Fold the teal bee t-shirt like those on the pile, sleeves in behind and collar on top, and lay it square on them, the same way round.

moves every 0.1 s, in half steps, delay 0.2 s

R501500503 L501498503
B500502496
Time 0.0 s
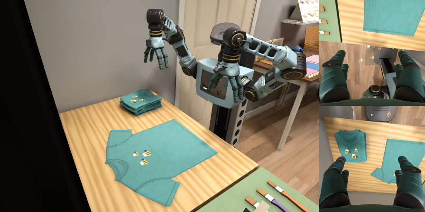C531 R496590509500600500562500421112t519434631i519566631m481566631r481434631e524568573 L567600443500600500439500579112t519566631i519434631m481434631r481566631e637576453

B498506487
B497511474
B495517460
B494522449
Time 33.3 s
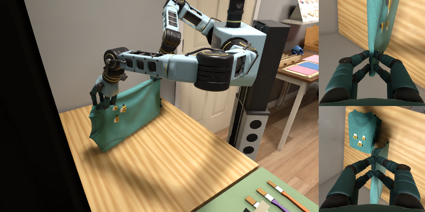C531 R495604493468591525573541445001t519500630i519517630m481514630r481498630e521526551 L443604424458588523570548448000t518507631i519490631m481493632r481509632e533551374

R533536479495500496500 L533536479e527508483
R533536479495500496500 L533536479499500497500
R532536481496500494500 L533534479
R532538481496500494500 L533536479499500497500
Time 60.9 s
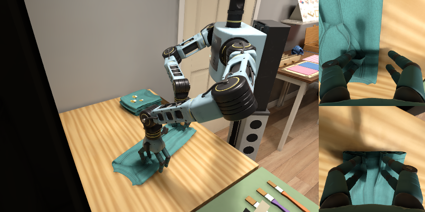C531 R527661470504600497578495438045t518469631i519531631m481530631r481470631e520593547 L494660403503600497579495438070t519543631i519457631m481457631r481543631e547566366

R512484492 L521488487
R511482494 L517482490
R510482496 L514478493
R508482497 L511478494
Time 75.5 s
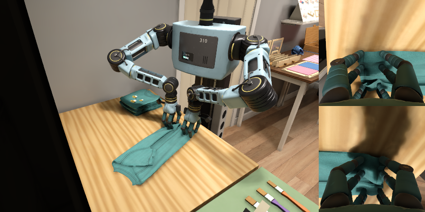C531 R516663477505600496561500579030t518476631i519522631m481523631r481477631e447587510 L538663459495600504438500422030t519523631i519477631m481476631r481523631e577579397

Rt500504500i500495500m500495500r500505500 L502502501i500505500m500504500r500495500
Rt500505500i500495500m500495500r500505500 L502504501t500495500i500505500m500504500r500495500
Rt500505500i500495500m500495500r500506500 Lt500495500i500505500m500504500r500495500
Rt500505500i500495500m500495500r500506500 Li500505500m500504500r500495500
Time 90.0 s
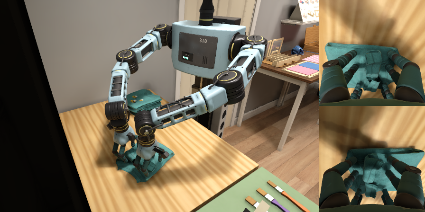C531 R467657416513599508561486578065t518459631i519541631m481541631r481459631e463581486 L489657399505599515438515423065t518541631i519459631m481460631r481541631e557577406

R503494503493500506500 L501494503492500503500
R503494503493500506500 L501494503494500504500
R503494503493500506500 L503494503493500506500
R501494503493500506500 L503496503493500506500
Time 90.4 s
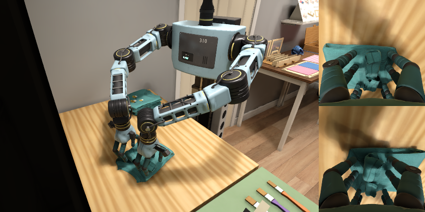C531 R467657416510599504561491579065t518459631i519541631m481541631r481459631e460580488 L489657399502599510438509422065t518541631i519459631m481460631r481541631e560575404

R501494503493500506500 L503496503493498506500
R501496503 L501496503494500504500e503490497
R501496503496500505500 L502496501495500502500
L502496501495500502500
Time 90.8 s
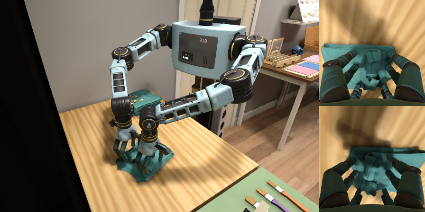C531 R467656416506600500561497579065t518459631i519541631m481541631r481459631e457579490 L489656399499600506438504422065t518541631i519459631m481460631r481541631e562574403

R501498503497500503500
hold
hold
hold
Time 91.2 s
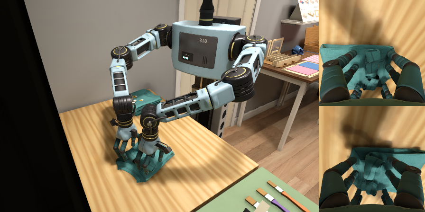C531 R467655417504600497561500579065t518459631i519541631m481541631r481459631e456578491 L489656399497600503438500421065t518541631i519459631m481460631r481541631e562572402

hold
L503498503499500502500
R502500505 L503498503498500504500
R504502506497502503500 L505500504
R504504506 L504502506496500505500
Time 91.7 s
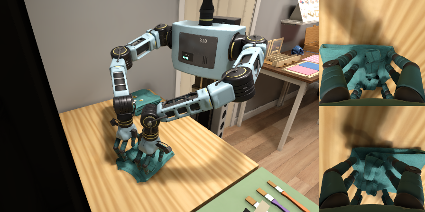C531 R467656417504600497561500579065t518459631i519541631m481541631r481459631e456578491 L489656399497600503438500421065t518541631i519459631m481460631r481541631e563572402

R505504504494500504500 L504504506494500504500
R503506503493500506500 L503506503493498506500
R500506500491500507500 L499506497493498506500
R495504496493500506500 L496504494493500506500
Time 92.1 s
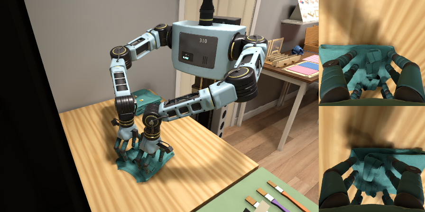C531 R467656417502600495562503579065t518459631i519541631m481541631r481459631e455579492 L490656400494600500438496422065t518541631i519459631m481460631r481541631e564572401

R493502491494500504500 L493502491494500504500
R489500489 L491500490
R489498489 L490500487497500503500
R490498487499500502500 L490498487
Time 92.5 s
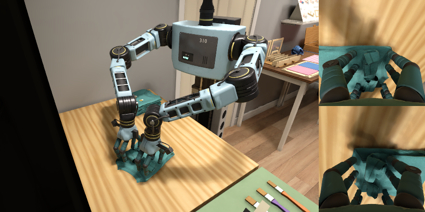C531 R466657415498600490562509578065t518459631i519541631m481541631r481459631e455579493 L489657398491600496439491421065t518541631i519459631m481460631r481541631e564572401

R490498487 L490498487
R490498487 L490498487
R490498487497500501500 L490498487
R490498487 L491498490
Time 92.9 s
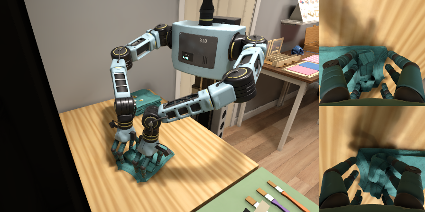C531 R464657413498599490562509578065t518459631i519541631m481541631r481459631e457579491 L486657395490599495439490421065t518541631i519459631m481460631r481541631e563573402

R490498487 L491498490497500501500
R489498489 L490498487
R489498489499500502500 L490498487
R490498487497500503500 L490498487
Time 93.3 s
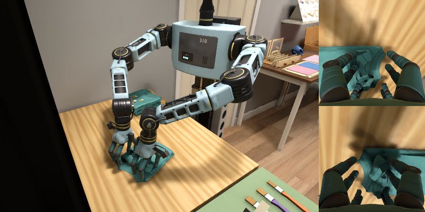C531 R462657410498599489562510578065t518459631i519541631m481541631r481459631e458579489 L485657393490599495439489422065t518541631i519459631m481460631r481541631e561574403

R490498487 L490498487497500501500
R489498489 L490498487497500503500
R489498489 L490498487
R492498488497500503500 L490498487497500503500
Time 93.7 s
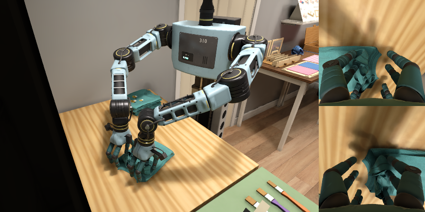C531 R460657408497599488562511578065t518459631i519541631m481541631r481459631e460579488 L483657390490599494439489422065t518541631i519459631m481460631r481541631e560574404

R492498488 L492498488
R489498489497500503500 L492498488497498503500
R489498489497500503500 L491498490
R489498489497502503500 L489498489497500503500
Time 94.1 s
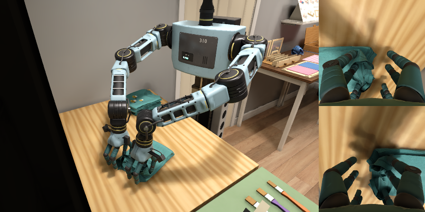C531 R458657405496599487561513578065t518459631i519541631m481541631r481459631e462580486 L481657388488599492439487422065t518541631i519459631m481460631r481541631e558575405

R489498489497502503500 L489498489497500503500
R492498488497500503500 L490498487494500504500
R491498490496500505500 L492498488
R491498490496500505500 L492498488496500505500
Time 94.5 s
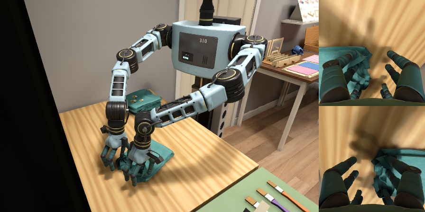C531 R456657403494599485562515577065t518459631i519541631m481541631r481459631e464580484 L478657385487599490440484422065t518541631i519459631m481460631r481541631e556576407

R491496490494500504500 L491496490496500505500
R491496490494500504500 L491494490494500504500
R491492490494500504500 L491492490
R491490492 L491490490495500502500
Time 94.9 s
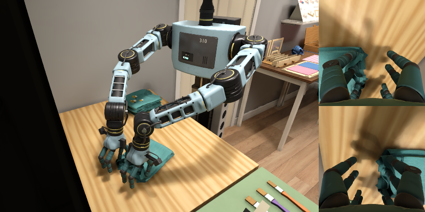C531 R454657400492598483561519577065t518459631i519541631m481541631r481459631e466580483 L477657383485598488440481422066t518541631i519459631m481460631r481541631e555576407

R492486492497500503500 L493488491497500503500
R496484494 L496484494497500503500
R499482497 L499482497
R500480500 L500480500e496484500
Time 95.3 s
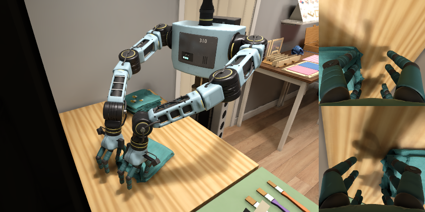C531 R452655398490598480561521576065t518459631i519541631m481541631r481459631e467580482 L475655380483598486440478423066t518541631i519459631m481460631r481541631e554576408

R499480502 L502480501e498486499
R501480503 L502480501
R501482503 L502482501
R501484503 L501484503
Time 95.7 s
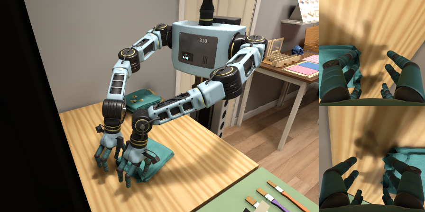C531 R452652398490597480561522576065t518459631i519541631m481541631r481459631e466578482 L475652380483597485440477423066t518541631i519459631m481460631r481541631e554573407

R500486504 L501486503
R500488504 L502490501
L504492502
R503494503 L504494502
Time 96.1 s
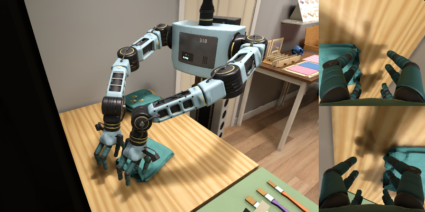C531 R452650397490597480561522576065t518459631i519541631m481541631r481459631e465577483 L474650380483597485440478423066t518541631i519459631m481460631r481541631e555572407

hold
hold
hold
R503498508t500506500i500494500m500493500r500506500 L504496506t500494500i500506500m500506500r500494500
R508496512t500513500i500488500m500487500r500512500 L508496512t500488500i500512500m500512500r500488500
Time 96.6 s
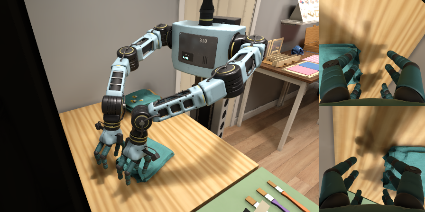C531 R452649397490597480561522576065t518459631i519541631m481541631r481459631e465576483 L475649380483597485440478423066t518541631i519459631m481460631r481541631e555572407

R515496522i500488500r500512500 L516496520i500512500m500512500
R520494530t500511500i500488500m500488500r500512500 L522496529t500488500i500512500m500512500r500488500
R527494540t500503499i500494499m500494499r500506499 L530494537t500496499i500506499m500506499r500494499
R532492546t500512497i500482495m500482495r500518495 L535492545t500488497i500518495m500518495r500482495
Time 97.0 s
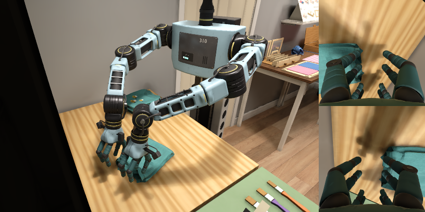C531 R453649399490597480561522576044t518471631i519531631m481530631r481469631e462576485 L476649382483597485441477423045t518530631i519469631m481470631r481531631e557571405

R537494555t500503500i500494499m500495499r500506499 L541494552t500496499i500506499m500506499r500494499e534480477
R540494558t500512497i500482495m500483495r500517495e464486539 L544496556t500488497i500517495m500517495r500483495e531480478
R543496562t500497502i500505502m500506503r500495502 L545496558t500503502i500495502m500494502r500505502e531480483
R544496560 L547496559503500499500
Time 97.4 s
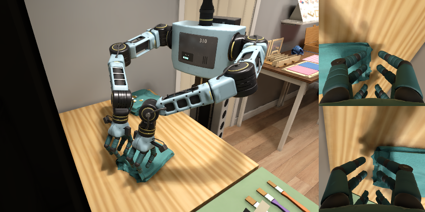C531 R460648409489597480561523576022t518480630i519518629m481518628r481482629e453574493 L483648391482597484441477423022t518520630i519482629m481483629r481518629e565567400

R544498560 L547498559
R544500560 L547500559
R546500561m500502500 L547502559t500501500
R546502561 L545502558
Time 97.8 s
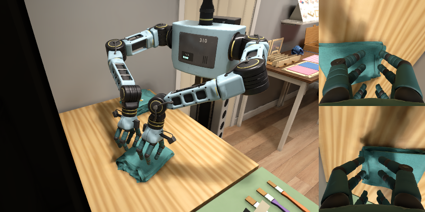C531 R467647419489597479561523576030t518477631i519523631m481523631r481477630e448572500 L491647401482597485441477423030t518524631i519477631m481477631r481523631e570564397

R544504560503500499500 L545504558
R545508558 L545506558e513492495
R546510556 L546510556e510494496
R546512556e494504515 L546512556e508502497
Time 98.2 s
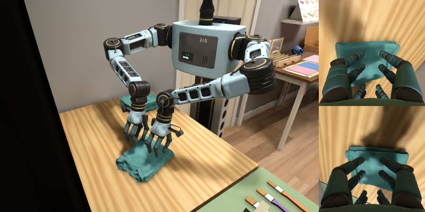C531 R474648429490597480561522576031t518476631i519524631m481524631r481477631e446571504 L498648410482597485441478423031t518524631i519477631m481476631r481524631e574564396

R543514553 L542514555
R540514550 L540514550503500499500
R534514543 L534514543
R529512534 L527512533
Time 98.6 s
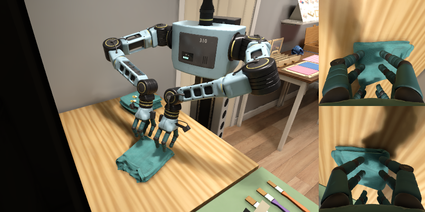C531 R483651439490597480561522576031t518476631i519524631m481524631r481476631e444573507 L506651421482597485441478423032t518524631i519476631m481476631r481524631e576564395

R520508524 L519508526501500498500
R514506517501502498500 L514506519
hold
hold
